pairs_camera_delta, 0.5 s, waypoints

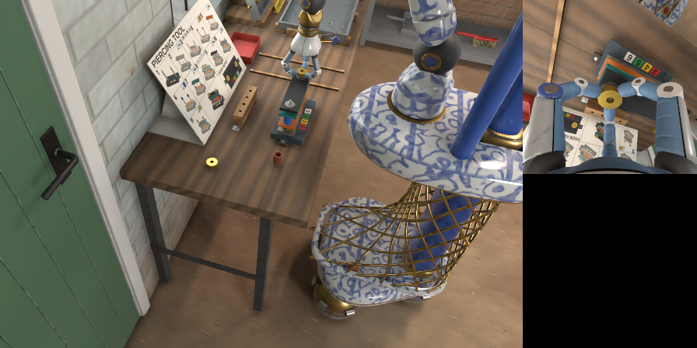R 128 -315 1405, -5 66 75, -33 70 -63, 28, tips 0 -21 131, 19 10 132, -20 11 132. Base. Camera 1745, 5 -66 -75

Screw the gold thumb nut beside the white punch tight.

position x=+2 y=+3 z=-1 rotation rx=-3.7 ry=+41.3 rz=+47.1 grip=-15 thumb thumb_x=+0 thumb_y=+6 thumb_z=-3 index index_x=-12 index_y=-6 index_z=-7 middle middle_x=+13 middle_y=-7 middle_z=-8 | base forward=+0 left=+0 turn_left=+0.0
